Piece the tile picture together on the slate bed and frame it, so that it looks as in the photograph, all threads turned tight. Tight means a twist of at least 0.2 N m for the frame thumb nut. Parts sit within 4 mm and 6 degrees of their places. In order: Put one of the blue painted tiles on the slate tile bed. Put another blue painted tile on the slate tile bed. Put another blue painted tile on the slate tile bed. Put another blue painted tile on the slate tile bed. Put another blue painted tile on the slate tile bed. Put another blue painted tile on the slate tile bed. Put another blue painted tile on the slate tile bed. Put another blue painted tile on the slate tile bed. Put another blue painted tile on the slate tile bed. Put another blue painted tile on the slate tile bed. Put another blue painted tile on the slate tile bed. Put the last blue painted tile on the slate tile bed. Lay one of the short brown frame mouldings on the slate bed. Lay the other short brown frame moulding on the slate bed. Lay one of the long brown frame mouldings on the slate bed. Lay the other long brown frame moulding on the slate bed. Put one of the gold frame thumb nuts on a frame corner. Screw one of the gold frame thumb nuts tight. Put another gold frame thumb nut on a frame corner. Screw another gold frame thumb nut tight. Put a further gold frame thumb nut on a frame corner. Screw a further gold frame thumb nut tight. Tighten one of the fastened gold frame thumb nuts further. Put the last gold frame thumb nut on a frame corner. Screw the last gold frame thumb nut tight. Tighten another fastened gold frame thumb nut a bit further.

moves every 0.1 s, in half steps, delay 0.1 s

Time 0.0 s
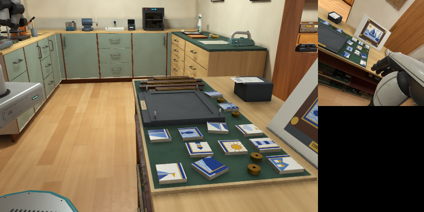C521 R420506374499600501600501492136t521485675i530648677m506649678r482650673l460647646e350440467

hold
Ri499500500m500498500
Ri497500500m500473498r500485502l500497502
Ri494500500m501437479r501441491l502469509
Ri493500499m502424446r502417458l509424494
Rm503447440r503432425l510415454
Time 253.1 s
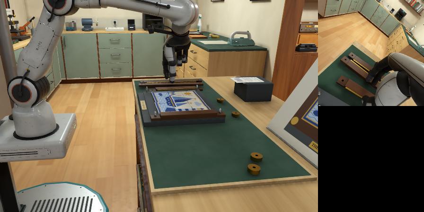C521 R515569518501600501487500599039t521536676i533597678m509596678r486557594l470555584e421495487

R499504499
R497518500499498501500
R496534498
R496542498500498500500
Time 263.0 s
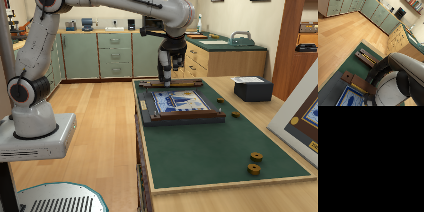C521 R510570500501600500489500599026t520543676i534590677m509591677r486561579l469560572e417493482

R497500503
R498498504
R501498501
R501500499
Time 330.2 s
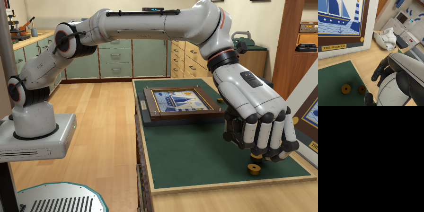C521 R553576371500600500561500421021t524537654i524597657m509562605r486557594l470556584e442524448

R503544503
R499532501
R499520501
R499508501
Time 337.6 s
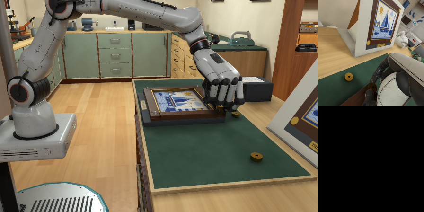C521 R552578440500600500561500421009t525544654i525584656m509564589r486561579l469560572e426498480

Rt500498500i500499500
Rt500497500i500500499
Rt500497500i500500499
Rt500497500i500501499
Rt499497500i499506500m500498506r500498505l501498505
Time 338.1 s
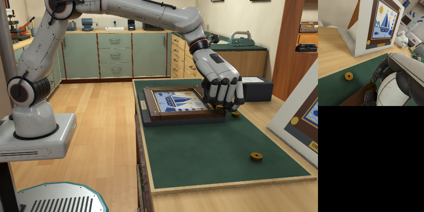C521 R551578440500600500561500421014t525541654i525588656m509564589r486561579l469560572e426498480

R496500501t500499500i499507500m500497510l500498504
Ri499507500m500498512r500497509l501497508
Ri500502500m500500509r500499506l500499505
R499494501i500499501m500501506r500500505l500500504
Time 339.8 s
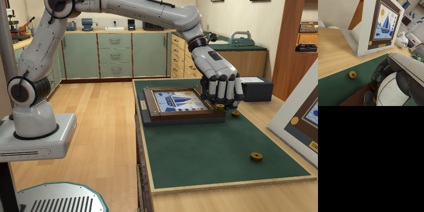C521 R548576442500600499561499421022t525539654i523602659m509562605r486557593l470555585e420495481

R507498449i501489496
R551500449i501496499
R552502494i500500501
R549498525i500501501
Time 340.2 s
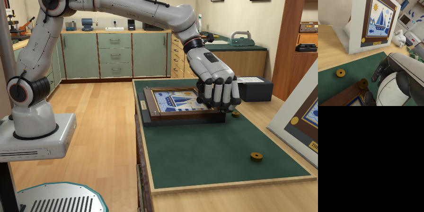C521 R548576435500600500561500421016t525539654i524592656m509562605r486557593l470555585e424497478

R566498520t503503500
R546500522t504507499
R488502551t502509498
R447496551t501503500
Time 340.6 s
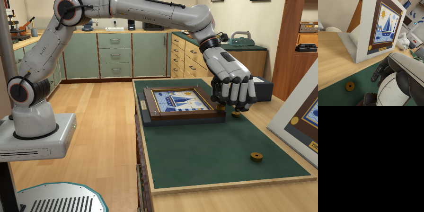C521 R559577441499600500561501421016t525540654i525593657m509562605r486557593l470555585e431502480

R443494507t499500500
R445500475
R427502479t499499500
R443504472t500499500
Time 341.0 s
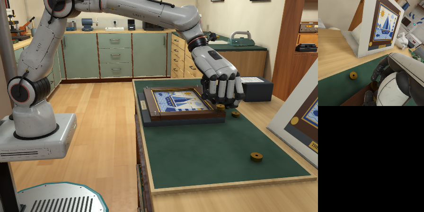C521 R550576443501600499562499421019t524541654i525600658m509562605r486557593l470555585e423497481

R505500448i501488496
R551500449i500496498
R551502495i500499500
R550498527i500501501
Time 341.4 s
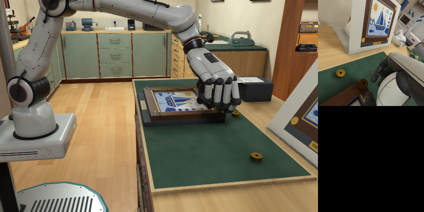C521 R548577435500600500561500421016t524540654i524592656m509562605r486557593l470555585e424497478

R566498520
R548500524t505507499
R489502549t503509498
R447496551t501503500
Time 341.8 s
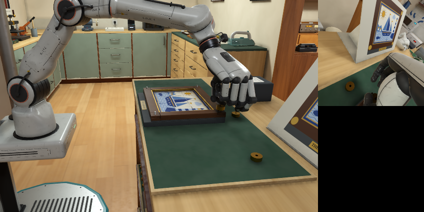C521 R559577439499600500561501421018t524539655i525593657m509562605r486557593l470555585e433504479

R443494507t500499500
R445500475t499498500
R427502476
R440504469
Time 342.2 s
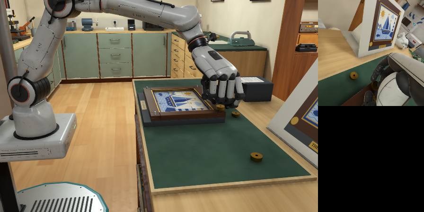C521 R551576444501600499562498422019t525540654i525600658m509562605r486557593l470555585e423497482

R504502449i500488497
R551500449
R552504494i500500499
R550498524i500501500
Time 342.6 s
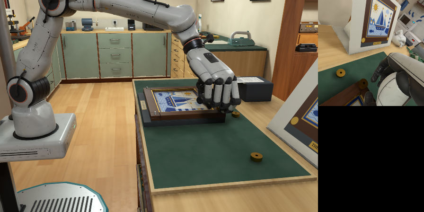C521 R548577435500600500561500421016t524539654i524592656m509562605r486557593l470555585e424497478

R566498520t504503500
R548502524t505507499
R489504552t503509498
R447496551t501503499
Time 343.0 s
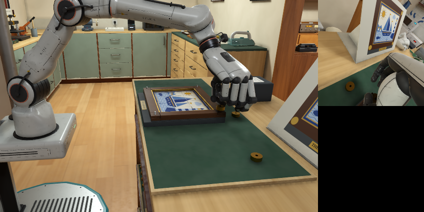C521 R559577439499600500561501421018t524538655i524593656m509562605r486557593l470555585e433504479

R442492506t499500500
R444498473
R427502479
R444504473i499492498
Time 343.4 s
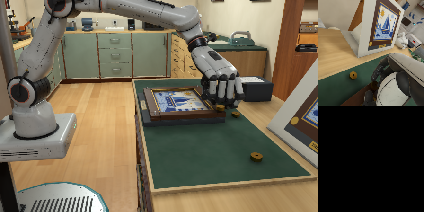C521 R548576442500600499562499421020t525541654i524602659m509562605r486557593l470555585e419495481

R507502449t500499500i501489497
R551500449
R551502495i500499500
R550498524i500501500
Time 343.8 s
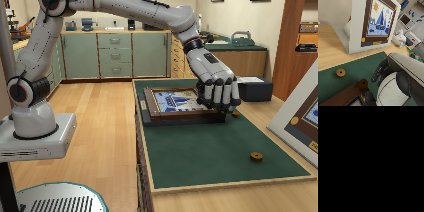C521 R549577435499600501561501421017t523539655i524592656m509562605r486557593l470555585e426498478

R567498518
R548500524t505507499i500501500
R489502552t502509497
R447496551t500503499
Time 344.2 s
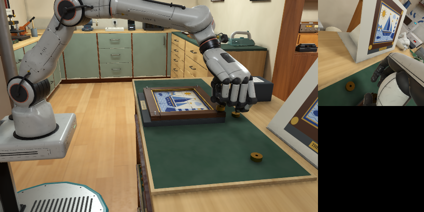C521 R559577441499600500561501421017t525539655i524593656m509562605r486557593l470555585e431502480

R443492507t499500500
R445498475
R427502479
R449502488t500499500i500492498
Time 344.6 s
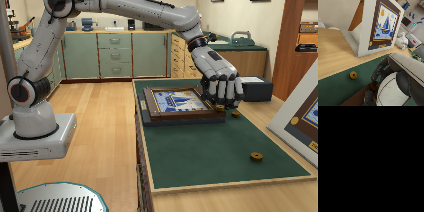C521 R550576443501600499562499421019t524541654i525601658m509562605r486557593l470555585e423496481

R520498492i501488497
R560498487i501493498
R541500497i501494498
hold
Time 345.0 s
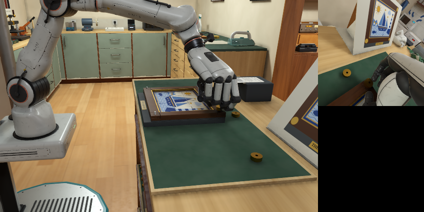C521 R549576440500600500561500420016t524540654i524593656m509562605r486557593l470555585e424497480

Ri500501500
hold
Ri499502501
R501498504
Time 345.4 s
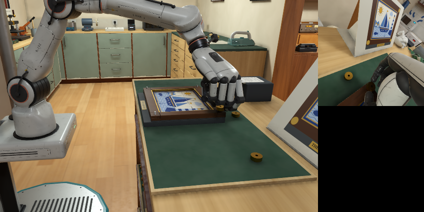C521 R551577440500600500561500421016t524540654i525592656m509562605r486557593l470555585e425498480

R511500529
R515500547
R495500521
R468498478
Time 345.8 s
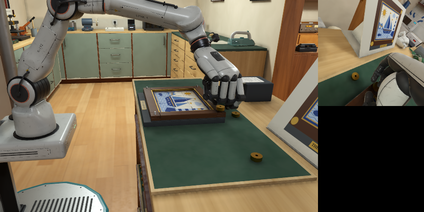C521 R553577446500600500561500421016t524540654i524593657m509562605r486557593l470555585e427499482

R441498473
R421500476
R470500463i501489496
R535500441i501492497
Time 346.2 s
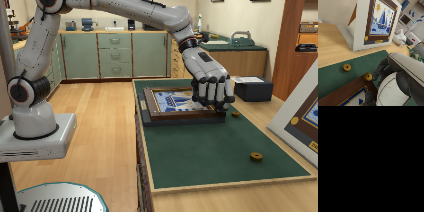C521 R542577441500600500561500421018t524540654i524595657m509562605r486557593l470555585e418494481

R556506466i500499499
R548502515i500501500
R557494525i500501501
R566494517
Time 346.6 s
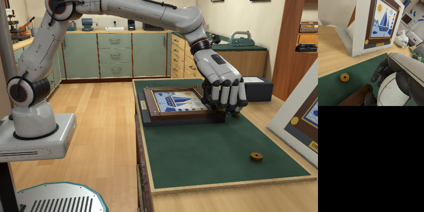C521 R553577437499600501561501421022t521534656i524593656m509562605r486557593l470555585e427499479

R520498536t503509498
R460500560
R440494533t500501500
R447496485
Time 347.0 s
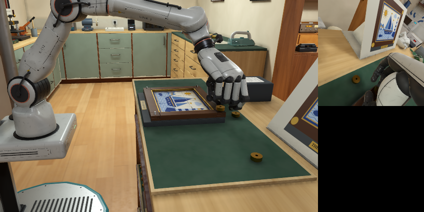C521 R552577446501600499561499421015t525541654i524593657m509562605r486557593l470555585e426498482

R441502473t499499500
R427504481
R480502491i500489497
R548496490i501490497
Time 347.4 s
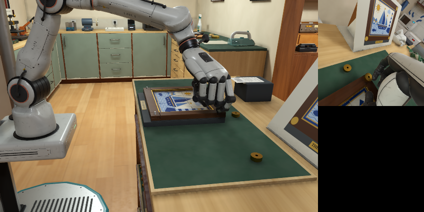C521 R543577442501600500561500421018t524540654i524597658m509562605r486557593l470555585e419494481

R555498491i501494497
hold
R500496500i500499500
Ri499501501
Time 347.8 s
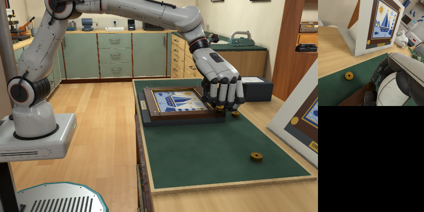C521 R551577440499600500561500421015t524540654i525591655m509562605r486557593l470555585e426498480

hold
Ri499502501
R499494499i500501500
R499484499i500501500
R497472500
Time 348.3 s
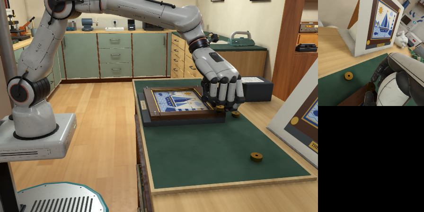C521 R551576440500600500561500421016t524540654i524593657m509562605r486557593l470555585e425498480

R499460501
R502458517500502500500t500497500i500503500
R508468543500508500500
R514482572500512500500
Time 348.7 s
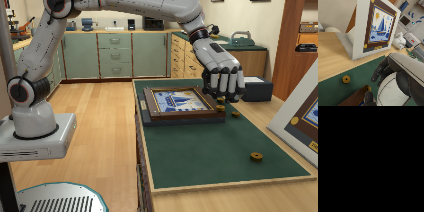C521 R551569441500600500560500420017t524539654i524594656m509562605r486557593l470555585e425498481

R521488597500516500500
R523494608500518503500
R523502611500518503500
R520516602501518501500
